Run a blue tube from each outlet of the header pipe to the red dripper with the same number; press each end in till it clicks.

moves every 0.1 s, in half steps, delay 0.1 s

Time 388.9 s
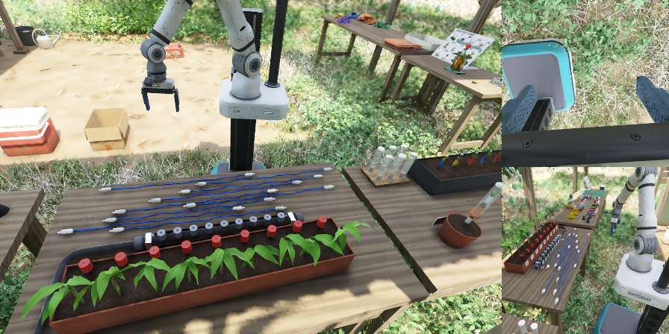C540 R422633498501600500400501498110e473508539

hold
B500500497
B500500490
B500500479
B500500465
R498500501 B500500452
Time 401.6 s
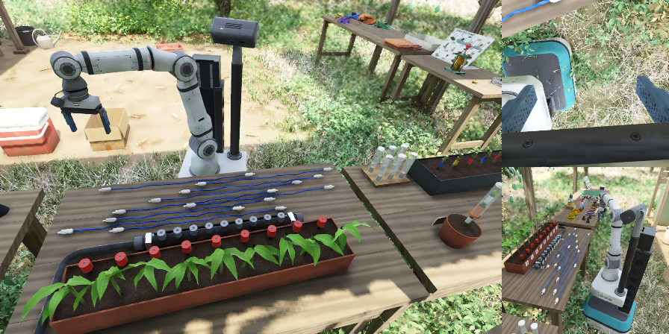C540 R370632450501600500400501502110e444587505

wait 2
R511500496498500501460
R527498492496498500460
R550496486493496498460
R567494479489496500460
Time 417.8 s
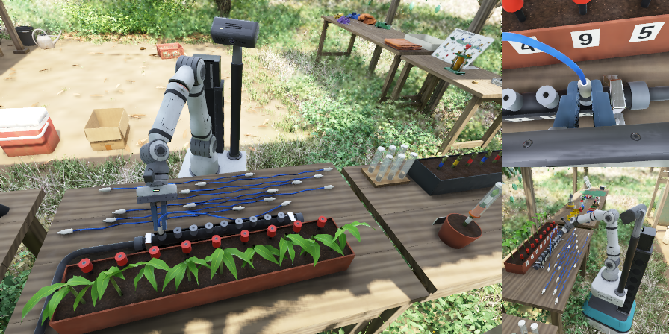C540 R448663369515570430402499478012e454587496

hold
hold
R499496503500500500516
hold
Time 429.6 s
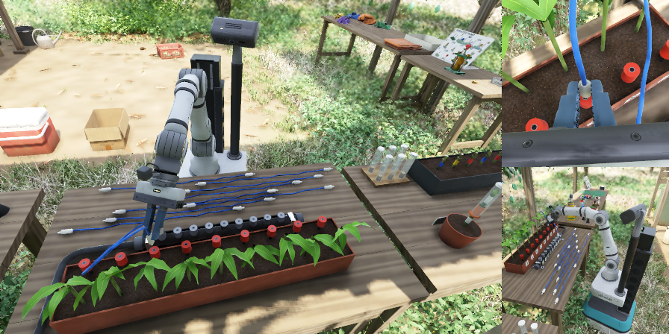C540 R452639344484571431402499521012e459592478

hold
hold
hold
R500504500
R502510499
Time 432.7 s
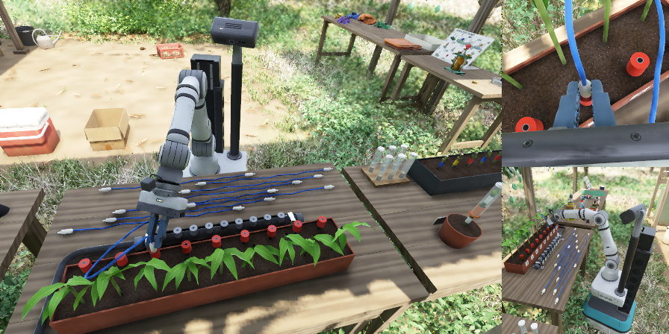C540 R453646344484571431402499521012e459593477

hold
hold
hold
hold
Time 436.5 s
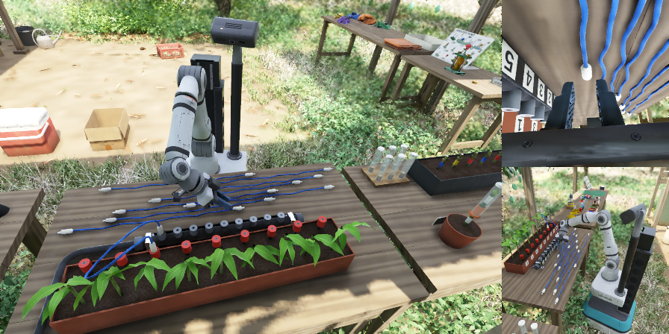C540 R497671405568571516477500597023e457591481

R500504500
hold
hold
R511504502
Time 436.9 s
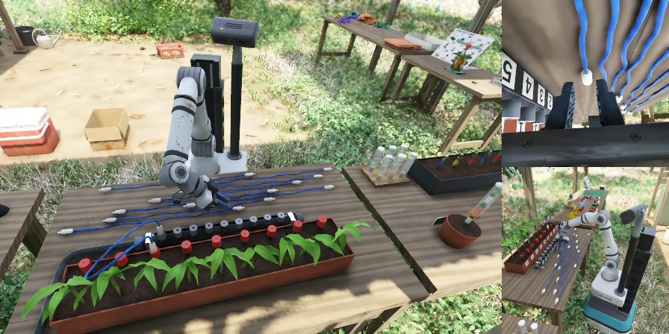C540 R497672405569571516478500598023e457592481

R525510506
R537516508
R539520507
R529522504
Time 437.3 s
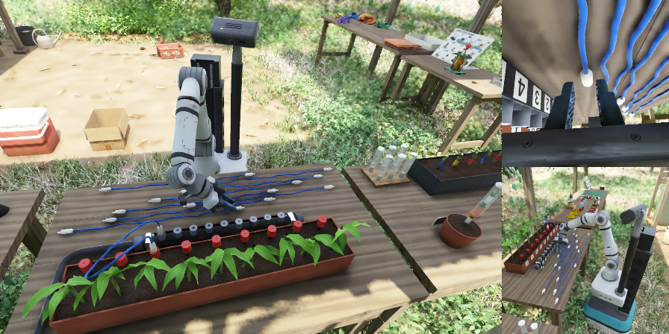C540 R502675406569571516478500597023e459592481

R516520503
R505516502
R500512500
hold
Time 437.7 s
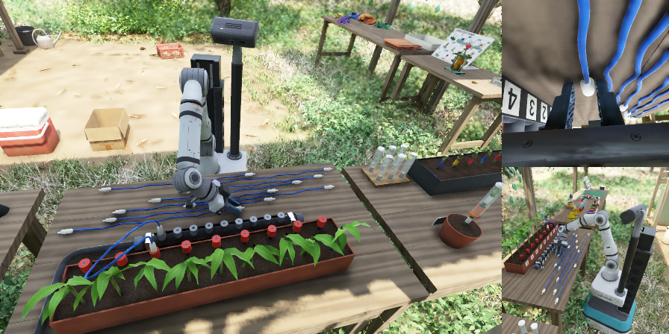C540 R506679407569571516478500597023e460592479

hold
R499504498500500500477
hold
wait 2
R500504500
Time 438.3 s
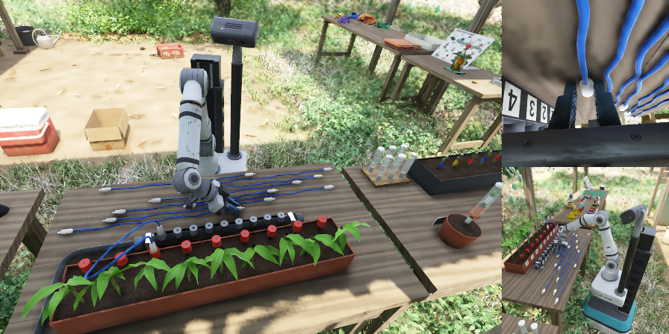C540 R505679406569570516478500597014e460592479

hold
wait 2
R502494499
R502482499
R500466500496498501500
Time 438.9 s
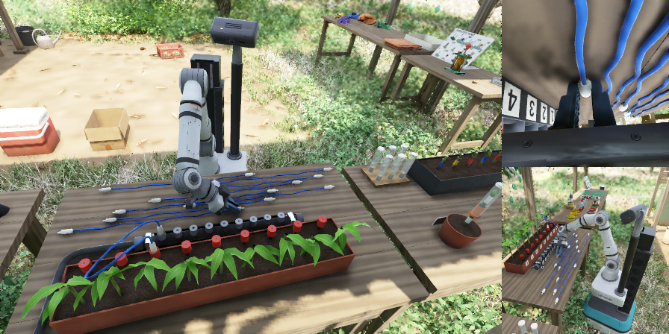C540 R506678406569571516478500597012e460592480

R497458499493496505500
R499460496490490508500
R499464496485486510500
R498476494479482512500
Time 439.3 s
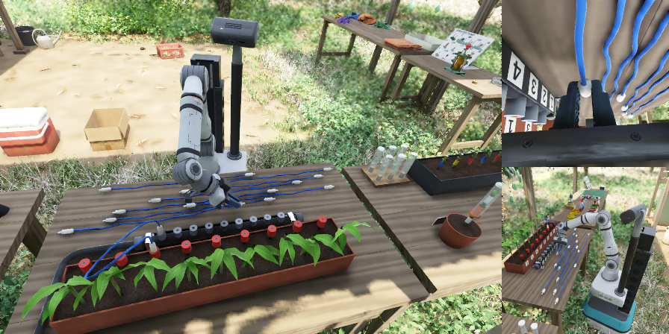C540 R505670406565574515472505596012e461590484

R498484494476480515500
R497490492474478516500
R497490492472478517500
R497490491473478519500
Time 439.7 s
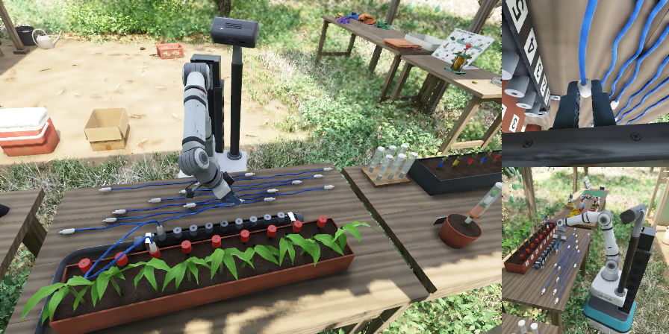C540 R505667405556582511459516590012e461590487

R499488492475478518500
R499488492474478516500
R497490491472478517500
R497488491472478517500
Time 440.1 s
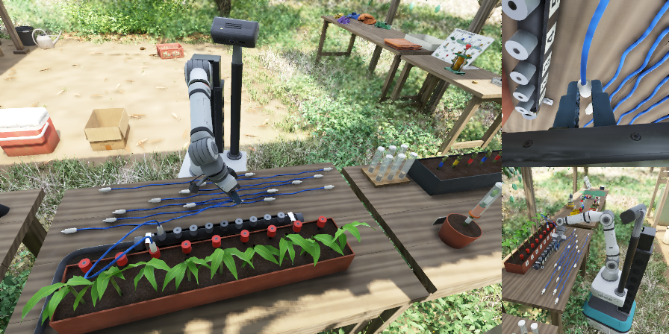C540 R504664402542591500440528575012e463588492

R498488490475478518500
R498488490475478518500
R498488490474478516500
R498486490474478516500
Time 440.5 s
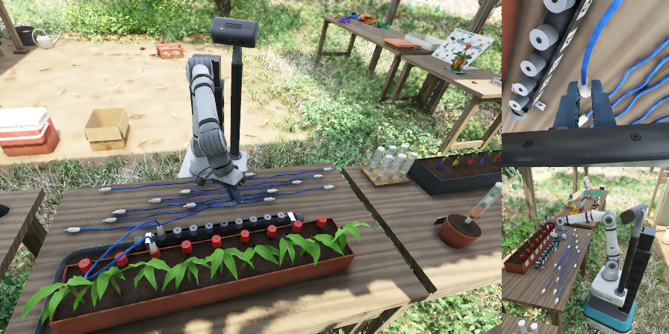C540 R504662400531594488425532557012e463587497

R498488490472478517500
R498486490472478517500
R498486490474478516500
R500486489475478518500
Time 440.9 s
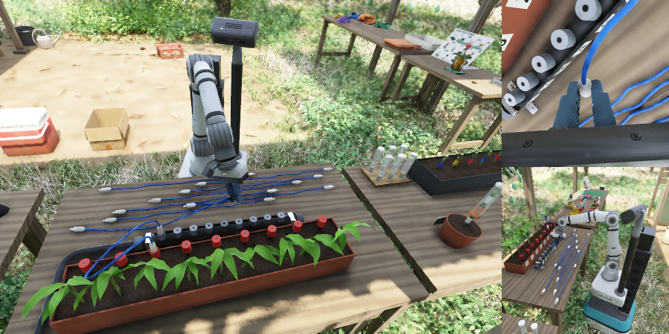C540 R504659398523594473413532537012e462586502

R500486489473478519500
R500484489472478517500
R498484490474478516500
R501484491474478516500
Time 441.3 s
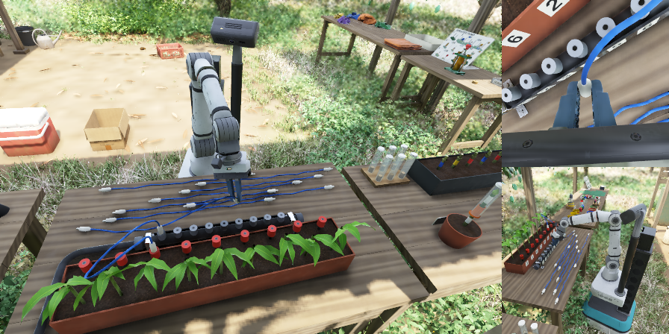C540 R504656396517590460405526518012e462586506

R501484491474478516500
R500484489474478516500
R502484489475480518500
R502484489474480516500
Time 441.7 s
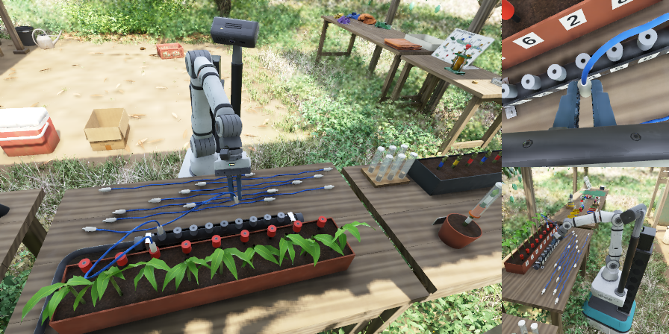C540 R504652393514582444401514495012e460585511

R504490488476480515500
R505500479479482512500
R507510472485488510500
R505518468489492506500
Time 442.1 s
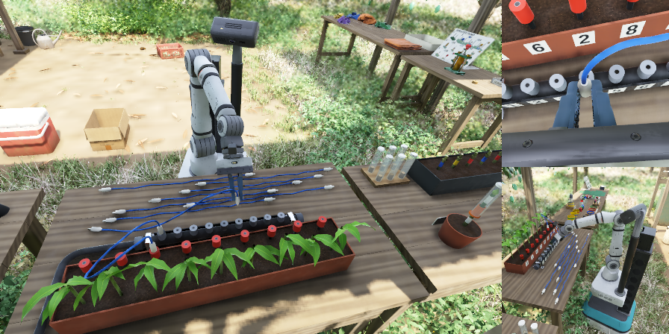C540 R505651390515573433402502480012e460585511

R507524467
R505522473
R504514482
R502506493498500501500
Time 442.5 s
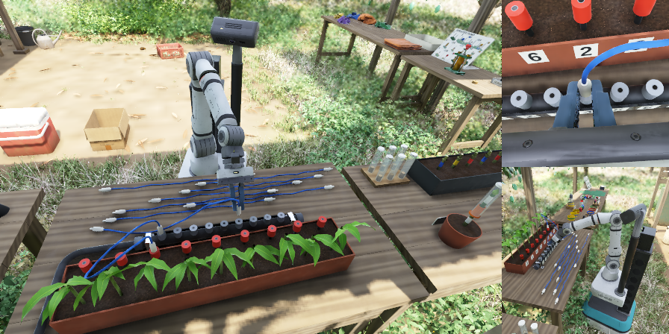C540 R506656384515571431402499478012e462586507

R501502497
R500500500
hold
hold
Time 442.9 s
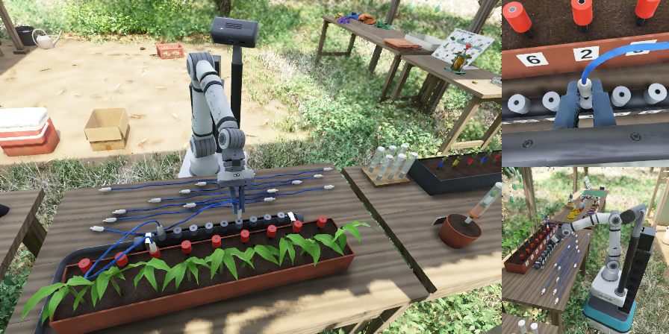C540 R506656383515570431402499478012e462586505

hold
R500506500
R501510502
R503514501
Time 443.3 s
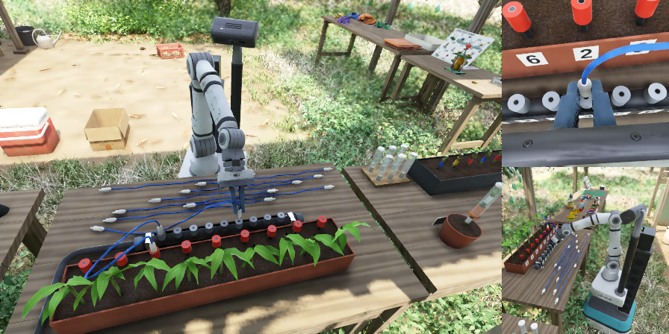C540 R506657383515570431402499478012e463586505

R502516499
R500516500
R498512501503500501500
R500508500
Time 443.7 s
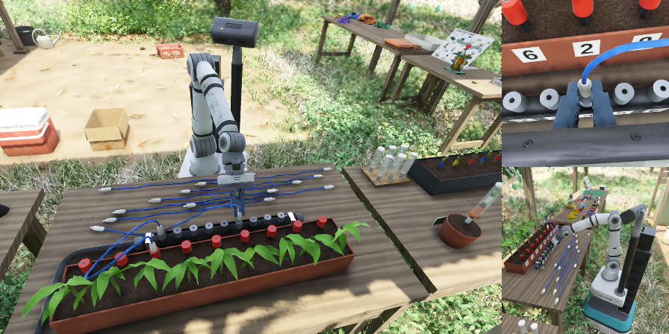C540 R507661383515571431402499478012e463586504

R500506500
R500506500500500500500
hold
hold
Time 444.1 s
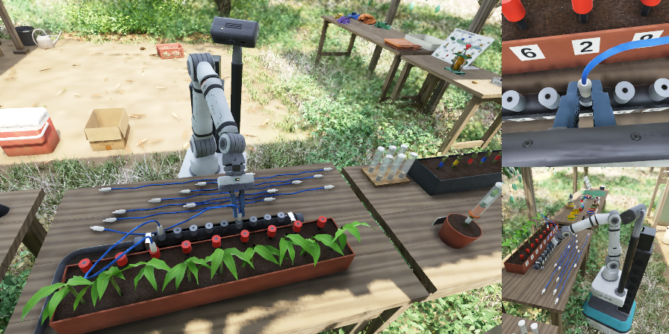C540 R507661383515571431402499478012e463586504

R500514500503500501500
R501524497504500500500
R500534496
R500544496507500502500
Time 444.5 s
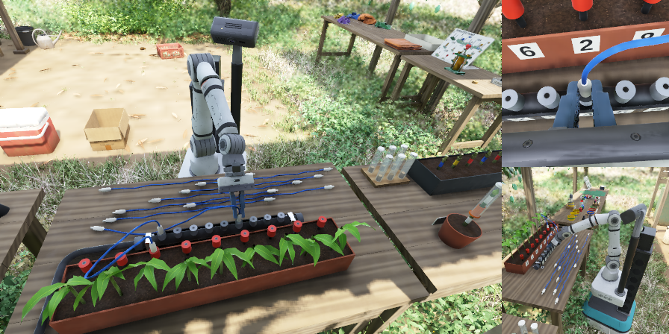C540 R507662383515571431402499478012e463586503

R500542496
R500540496
hold
hold
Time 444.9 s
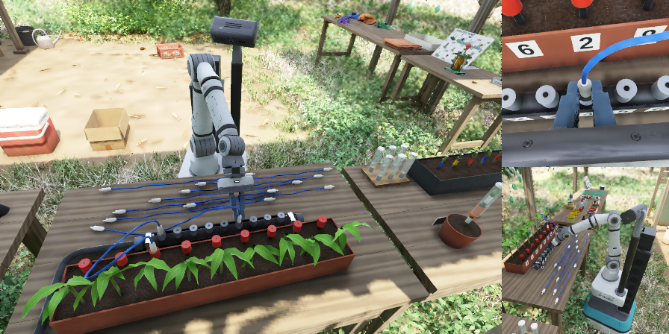C540 R506663383515570431403499478012e464586502

R500530496507500502500
R499518498505500502500
R500508500503500501500
R500498500501500502500
R499496503
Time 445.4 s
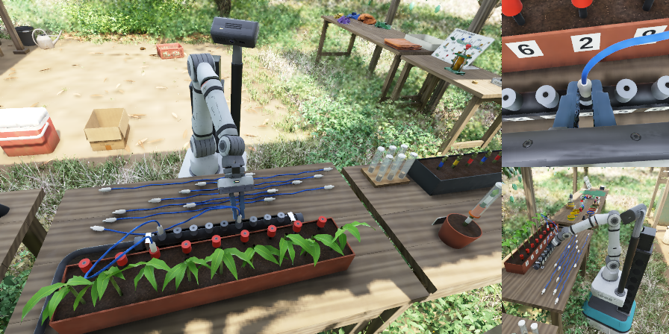C540 R506663383515570431403499478012e463586503

R499496503500500500500
hold
hold
R499496503500500500516
hold
